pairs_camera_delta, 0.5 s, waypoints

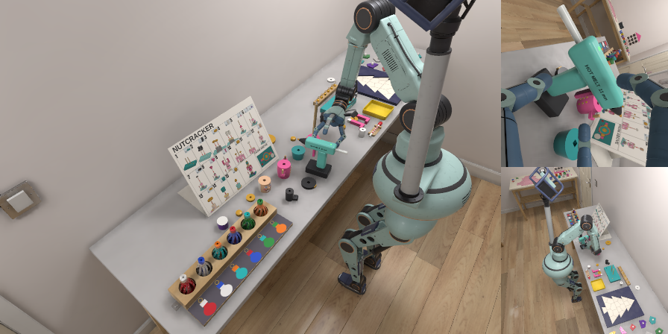R 302 -114 1286, -43 84 -34, -87 -49 -10, 88, tips 0 -52 147, 45 26 147, -45 26 147. Base. Camera 970, -6 -71 -70

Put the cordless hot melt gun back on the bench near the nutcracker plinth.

position x=-25 y=+35 z=-33 rotation rx=+0.2 ry=+0.0 rz=-0.1 grip=+1 index index_x=+0 index_y=+0 index_z=+0 middle middle_x=+0 middle_y=+0 middle_z=+0 | base forward=+0 left=+0 turn_left=+0.0
